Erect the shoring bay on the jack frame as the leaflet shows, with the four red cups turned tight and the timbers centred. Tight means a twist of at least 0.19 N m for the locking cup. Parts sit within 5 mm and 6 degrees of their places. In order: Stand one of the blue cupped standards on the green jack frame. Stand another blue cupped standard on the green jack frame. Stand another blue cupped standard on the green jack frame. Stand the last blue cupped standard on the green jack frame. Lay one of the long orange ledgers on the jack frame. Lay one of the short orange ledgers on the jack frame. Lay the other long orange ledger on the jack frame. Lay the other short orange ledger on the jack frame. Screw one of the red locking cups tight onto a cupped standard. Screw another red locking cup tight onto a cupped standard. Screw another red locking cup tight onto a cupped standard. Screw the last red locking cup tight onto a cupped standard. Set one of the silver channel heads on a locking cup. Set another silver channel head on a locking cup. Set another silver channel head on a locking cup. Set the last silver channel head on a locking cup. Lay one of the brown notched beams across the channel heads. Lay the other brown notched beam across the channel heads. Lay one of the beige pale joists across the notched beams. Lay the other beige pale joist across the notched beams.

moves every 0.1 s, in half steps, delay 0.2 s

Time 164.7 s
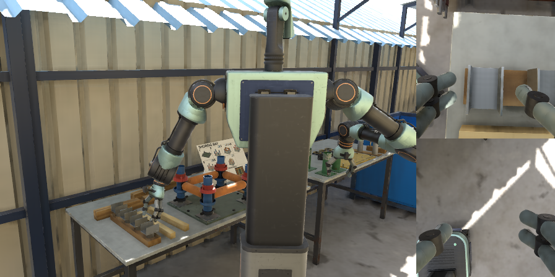C513 R652631639501596530600500497073t500454645i512545647m488545647e680576547 L432679623470592475435500576064t500542645i512460646m488460646e457603562

L502498501
hold
hold
hold
L499514498
L499530498
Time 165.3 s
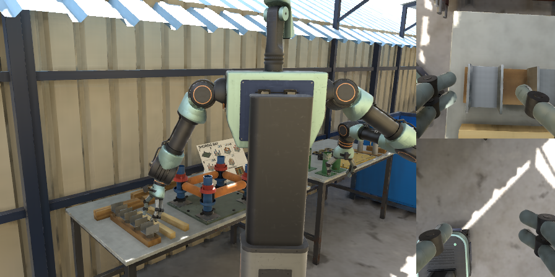C513 R652631639501596530600500497073t500454645i512545647m488545647e680576547 L432679624470592475435500576064t500542645i512460646m488460646e457603563

L501544498501498498500
L500550500t500496500i500504500m500504500
L501548498t500495500i500505500m500505500
L501536498
L499516498t500495500i500505500m500505500
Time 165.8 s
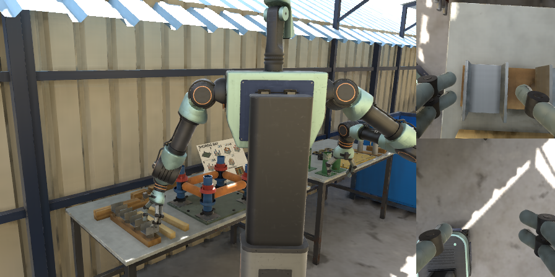C513 R652631639501596530600500497073t500454645i512545647m488545647e680576547 L432688624471592474434501575064t500541645i512461646m488460646e461605566

Lt500495500i500505500m500505500
Lm500505500
Lt500496500i500505500m500505500
Lt500500501i500500501m500500501
Lt500489498i500508499m500508499
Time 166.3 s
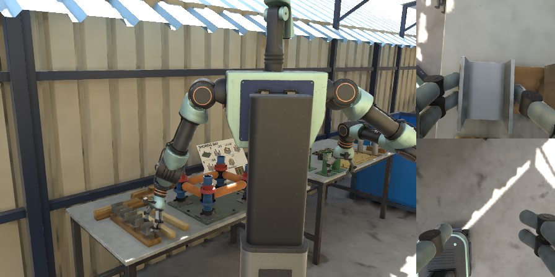C513 R652631639501596530600500497073t500454645i512545647m488545647e680576547 L432693624471592474434500575049t500534645i512468646m488468646e463605568

Lt500478494i500516496m500517496
L499482498t500469489i500524493m500524493
L500462500
L501442502499496502500t500470489i500525493m500525493
L505432505500490500500m500525492
L517434521500472500500
L530442535500452500500
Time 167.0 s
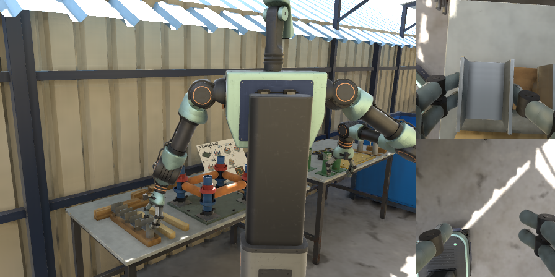C513 R652631639501596530600500497073t500454645i512545647m488545647e680576547 L432686624471592474433500574045t500531645i512469646m488469647e460605565

L539450552501432498500
L546456560501422498500
L551460564501416498500
L550464559502416499500
L548462559502414499500
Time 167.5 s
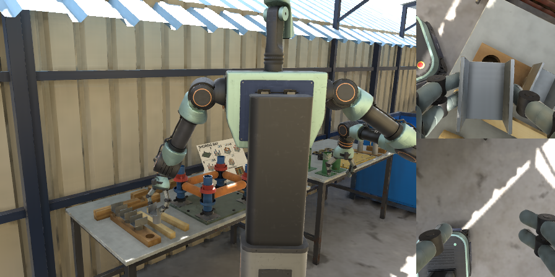C513 R652631639501596530600500497073t500454645i512545647m488545647e680576547 L440672635487593464406500535045t500532645i512469646m488469647e460602579

L550460558502416499500
L553456556502416501500
L555452555500416500500
L558444553500416500500
L561438550500416500500
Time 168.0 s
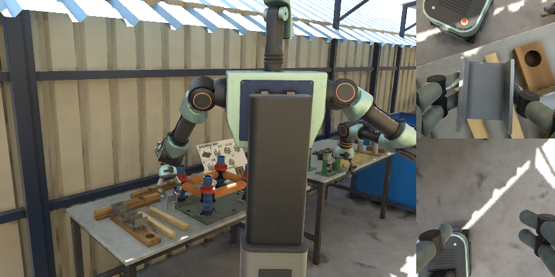C513 R652631639501596530600500497073t500454645i512545647m488545647e680576547 L455663651516593467409501458045t500532645i512469646m488469647e462596593

L560434546500420500500
L562432546500420500500
L562432544501422498500
L564430545501420498500
L566432545499420498500
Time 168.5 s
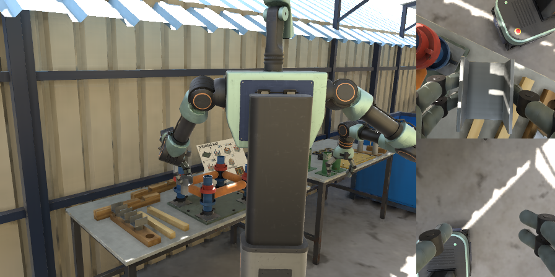C513 R652631639501596530600500497073t500454645i512545647m488545647e680576547 L472647666534593487463501407045t500532645i512469646m488469647e463595594

L568436548499418498500
L568444548501422498500
L563458542501430498500
L552476535501442498500
L542492528501454498500
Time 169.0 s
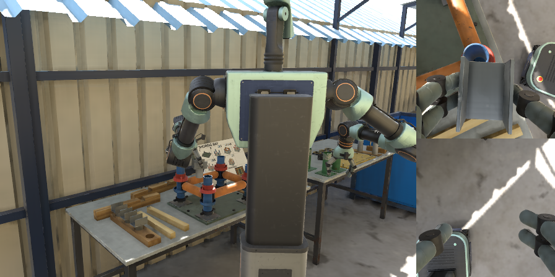C513 R652631639501596530600500497073t500454645i512545647m488545647e680576547 L490631680535593514536501407045t500532645i512469646m488469647e471598595

L524510517500472500500
L509520505500488500500
L501514498
hold
hold
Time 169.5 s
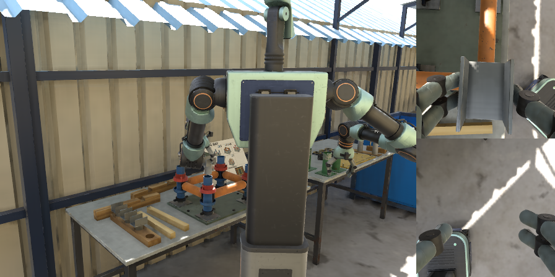C513 R653631639501596530600500497073t500454645i512545647m488545647e680576547 L499631687528593525566500425045t500532645i512469646m488469647e482601596

hold
hold
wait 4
L497500497
L495504496
L497508497
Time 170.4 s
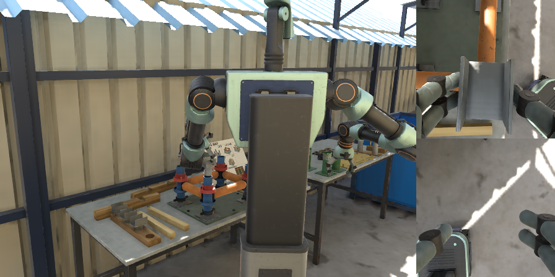C513 R652631639501596530600500497073t500454645i512545647m488545647e680576547 L499632687528593525566500425045t500532645i512469646m488469647e482601596

L499510498
L499514496
L499514496
L499508498
L499500498
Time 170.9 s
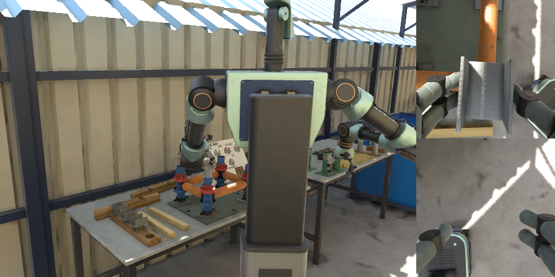C513 R652631639501596530600500497073t500454645i512545647m488545647e680576547 L499635687528593525566500425045t500532645i512469646m488469647e482601595

hold
hold
L499510498
L499526496
L499534496502500501500
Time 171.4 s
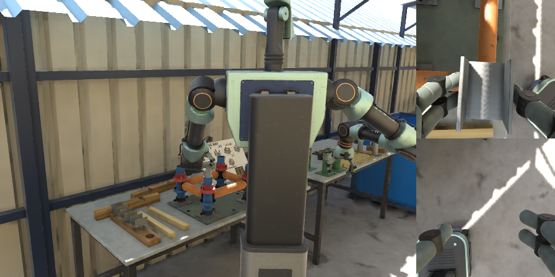C513 R652631639501596530600500497073t500454645i512545647m488545647e680576547 L499637687528593525566500425045t500532645i512469646m488469647e482602594

L501532498t500477493i500519495m500519495
L499526498t500492499i500507499m500507499
L499516496t500501500i500499500m500499500
L499504498t500502500i500498500m500498500
Lt500503500i500497500m500497500
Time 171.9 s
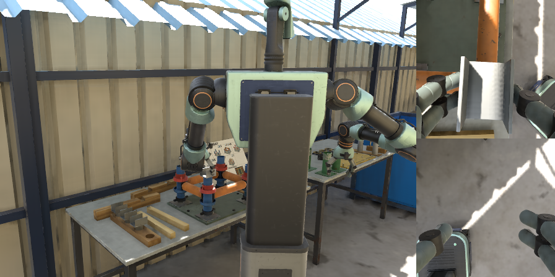C513 R652631639501596530600500497073t500454645i512545647m488545647e680576547 L499646687528592526566501425047t500533645i512469647m488469647e483603593

Lt500503500i500496500m500496500
L499500498
hold
Lt500501500
hold
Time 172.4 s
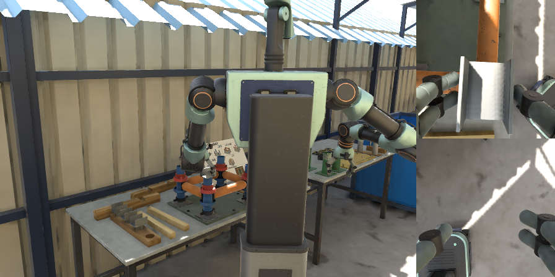C513 R653631639501596530600500497073t500454645i512545647m488545647e680576547 L499646687528592526566501425055t500537645i512464647m488464647e483603593

L497500497t500501500
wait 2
L499498498
hold
L499486498t500505500i500495500m500495500
L499464498
L491450493
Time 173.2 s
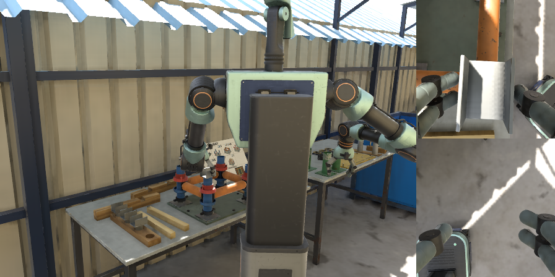C513 R653631639501596530600500497073t500454645i512545647m488545647e680576547 L499646686528592526566501425057t500537645i512464647m488464647e483603592

L480446482502502501500
L462460465503506497500
L443486443504508493500
L432510429505510491500
L432526425507512491500
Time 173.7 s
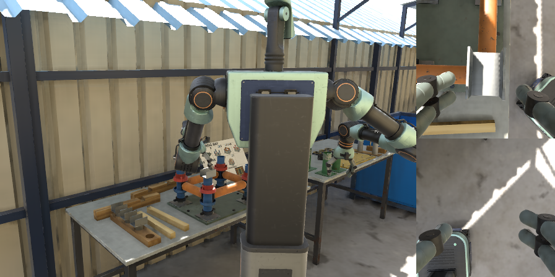C513 R653631639501596530600500497073t500454645i512545647m488545647e680576547 L494636682530592527564502423066t500542645i512459647m488459647e477603590

L434536424507512491500
L440540425504510493500
L449536436504508493500t500499500
L460530450504508495500
L474520468501504496500
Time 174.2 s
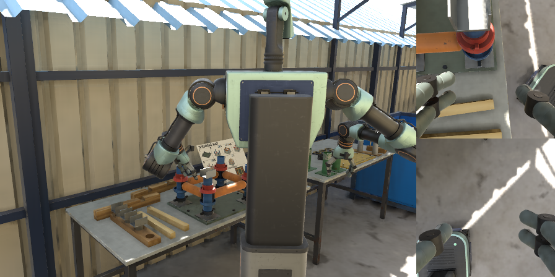C513 R652631639501596530600500497073t500454645i512545647m488545647e680576547 L477644662538588528557501418066t500542645i512459647m488459647e452599568

L488508484
hold
hold
hold
hold
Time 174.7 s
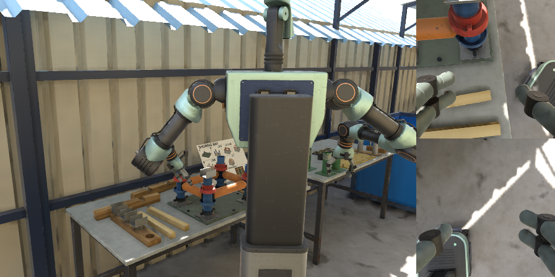C513 R652631639501596530600500497073t500454645i512545647m488545647e680576547 L472648656541587528555501416065t500541645i512459647m488459647e443594561

hold
L501498498
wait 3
B503501501
B510503506
L500500500 B521506512
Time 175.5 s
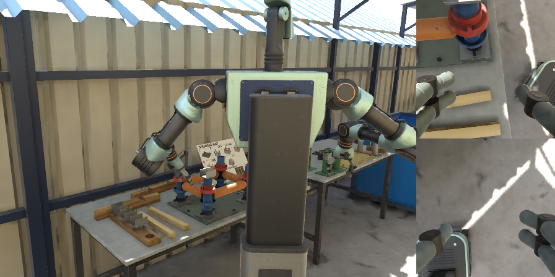C513 R652631639501596530600500497073t500454645i512545647m488545647e680576547 L472647656541587528555501416065t500541645i512459647m488459647e444595561

B533509519
B543513524
B550516528
B556517531
B561519535
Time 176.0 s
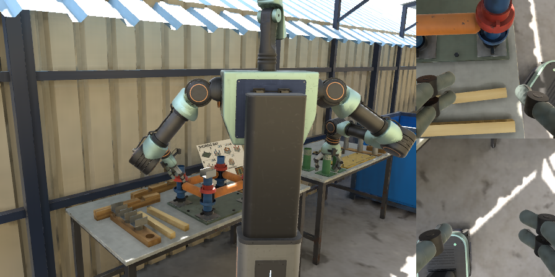C513 R642631661499595530600500504073t500454645i512545647m488545647e675576567 L461647667539587531560501420065t500541645i512459647m488459647e439595568

B562520536
B562520536
B561519535
B555517531
B549516528
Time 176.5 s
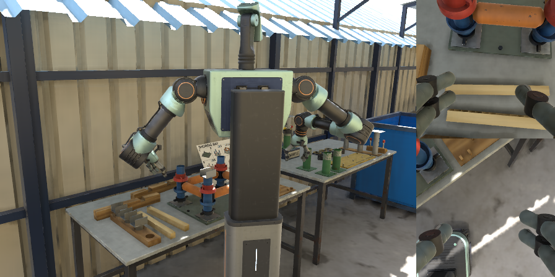C513 R613631705495596529599500517073t500454645i512545647m488545647e660576615 L433648687535587535570501428065t500541645i512459647m488459647e425595586

B541513524
B533510519
B523507513
B510503506
hold
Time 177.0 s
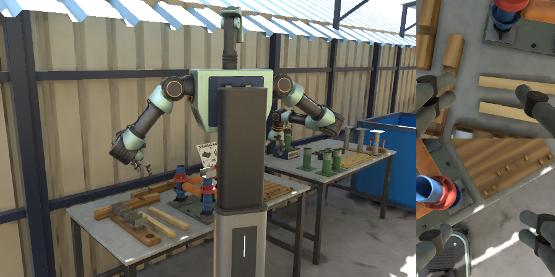C513 R590631733493596528597500526073t500454645i512545647m488545647e644575650 L413648698532587538576501435065t500541645i512459647m488459647e413594597

hold
hold
hold
hold
hold
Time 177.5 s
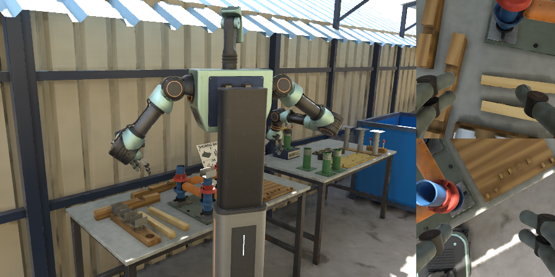C513 R590631733492595529596500526073t500454645i512545647m488545647e642575654 L412647698531587539576501436065t500541645i512459647m488459647e412594598

hold
hold
L494508476502502499500
L484522452503504497500
L473538426505508495500
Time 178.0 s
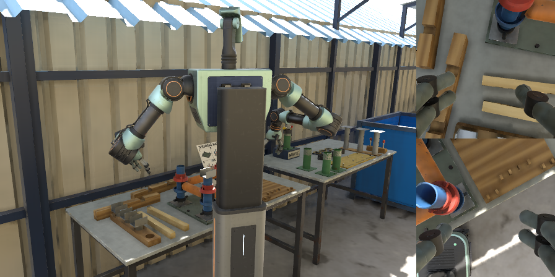C513 R589631734492596529597500526073t500454645i512545647m488545647e642576654 L412648699532587539576501435065t500541645i512459647m488459647e412595599

L466552406508510494500
L463560394508512492500
R501498498 L463564394507512491500
L466572404506510493500
L473578418505508495500
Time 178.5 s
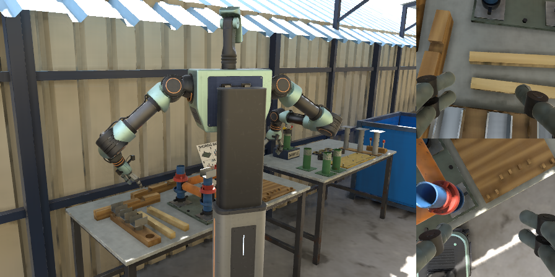C513 R589631734492596529596500526073t500454645i512545647m488545647e642576654 L404661676540582540570500429065t500541645i512459647m488459647e405583584

L482572445503506497500
L492554475502504499500
L498530491
hold
hold
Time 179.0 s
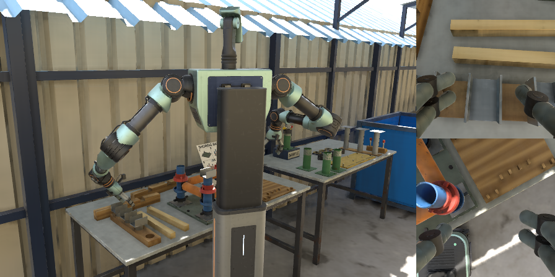C513 R589631734492596529597500526073t500454645i512545647m488545647e642576654 L399679661545579541567501425065t500541645i512459647m488459647e409587582

hold
L502512499
L501528498
L500544500498500499500
L500554500t500496500i500504500m500504500
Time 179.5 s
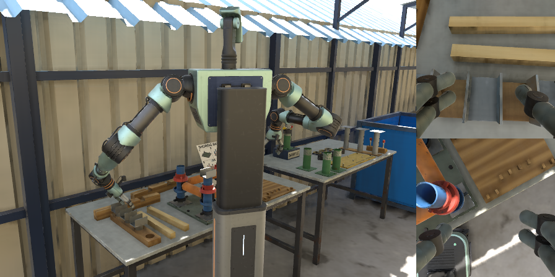C513 R589631734492596529597500526073t500454645i512545647m488545647e642576654 L399681661545579541566501425065t500541645i512459647m488459647e410589583

L502548499t500495500i500505500m500505500
L501534498t500495500
L501516498t500495500i500505500m500505500
L501506496t500495500i500505500m500505500
Lt500495500i500505500m500505500
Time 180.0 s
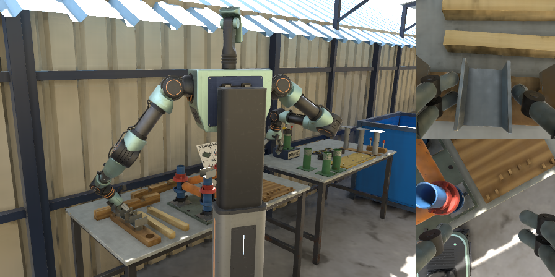C513 R589631734492596529597500526073t500454645i512545647m488545647e642576654 L399692661546580540566500425056t500537645i512463647m488463647e415596593

Lt500495500i500501500m500501500
L501498498t500495500i500499500
Lt500494499i500505499m500506499
L501496498t500484496i500516497m500516497
L498482499t500474490i500525493m500525493
L498462499t500471489i500525493m500525493
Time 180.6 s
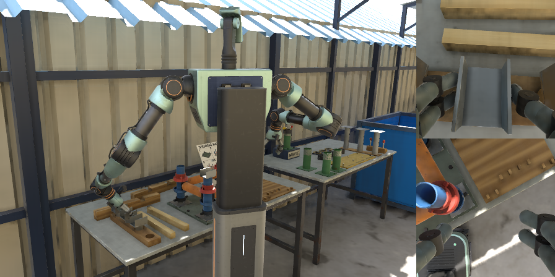C513 R589631734492596529597500526073t500454645i512545647m488545647e642576654 L399693661545580540566500425049t500531646i512465647m488465647e416596593

L501440502t500469488i500525493m500525493
L509424507
L528416526
L546416550
L562418569
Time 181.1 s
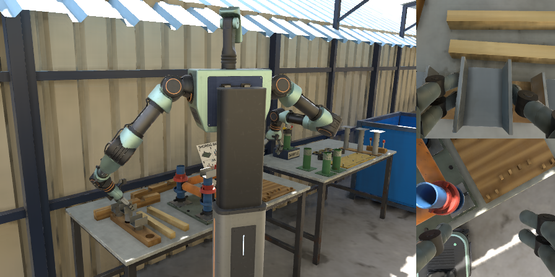C513 R589631734492596529597500526073t500454645i512545647m488545647e642576654 L399682661545580540567500425045t500530645i512468646m488468647e411590585

L570418577
L575420583
L577424583
L578426586
L578426586
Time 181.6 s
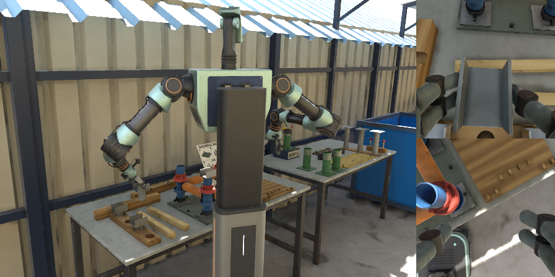C513 R589631734492596528597500526073t500454645i512545647m488545647e642576654 L415661680545580540566500425045t500530645i512468646m488468647e410588584

L577426588
L577428588
L579430588
L579430588
L578438586
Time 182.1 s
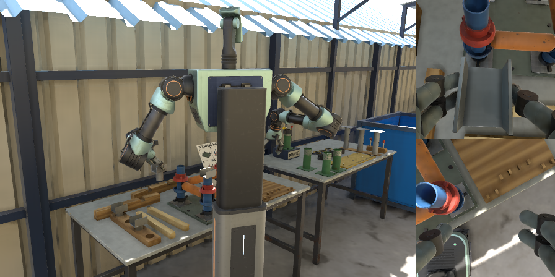C513 R589631734492596529597500526073t500454645i512545647m488545647e642576654 L436642703545580540567500425045t500530645i512468646m488468647e424603602

L575448581
L566464570
L551482556
L531506531
L513518512
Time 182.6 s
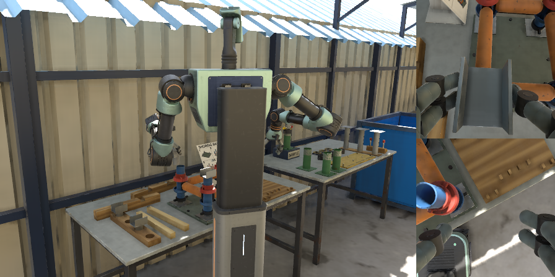C513 R590631734492596528597500526073t500454645i512545647m488545647e642576654 L456629726545580540566500425045t500530645i512468646m488468647e448608630

L500514500
hold
hold
hold
L499502498
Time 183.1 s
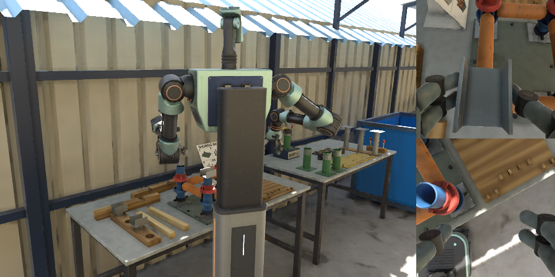C513 R589631734492596529597500526073t500454645i512545647m488545647e642576654 L460631731545580540566500425045t500530645i512468646m488468647e453608634

L497508497500502500500
L497510497
L497508497
L499512496
L499514496
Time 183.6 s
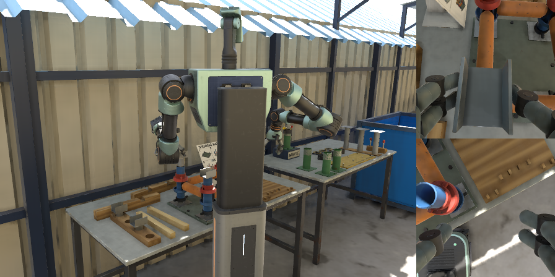C513 R589631734492596528597500526073t500454645i512545647m488545647e642576654 L460633731546580539566500425045t500530645i512468646m488468647e453608634

L499508498
L499500498
hold
hold
hold
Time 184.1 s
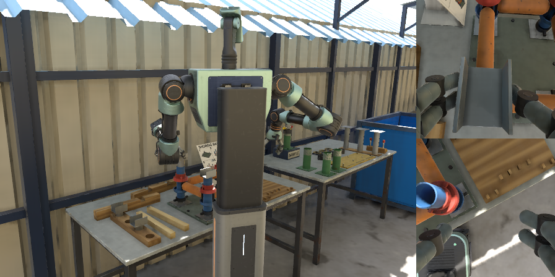C513 R589631734492596529597500526073t500454645i512545647m488545647e642576654 L460637731546580539566500425045t500530645i512468646m488468647e453608633

hold
L497496495
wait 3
L501510498
L501526498499500502500
L501534496
L501532496t500477492i500519496m500519495
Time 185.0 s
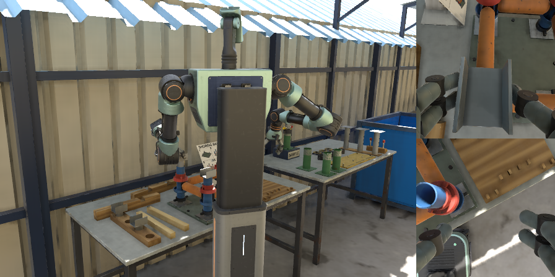C513 R589631734492596529597500526073t500454645i512545647m488545647e642576654 L460638731546580539566500425045t500530645i512468646m488468647e453608633

L501526496t500492498i500507499m500507499
L499514498499500502500t500501500i500499500m500499500
L499506498t500502500i500498500m500498500
Lt500503500i500497500m500497500
Lt500503500i500496500m500496500
